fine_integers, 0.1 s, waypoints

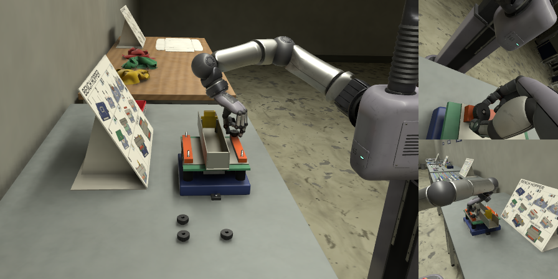R 412 -174 110, 0 0 -100, -81 58 0, 13, tips 13 21 105, 13 58 106, 6 37 62, -8 34 55. Base. Camera 617 876 522, -12 -92 -38, -99 11 4
41189,-17431,11031,14387,-27894,16,1332,1274,2147,10471,1256,5821,10600,569,3655,6227,-835,3397,5532,0,0,0

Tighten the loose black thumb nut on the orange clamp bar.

41194,-17379,11081,10920,-29474,98,0,1289,2685,10364,1362,5081,10390,567,3659,6242,-833,3397,5542,-13,-7,-3
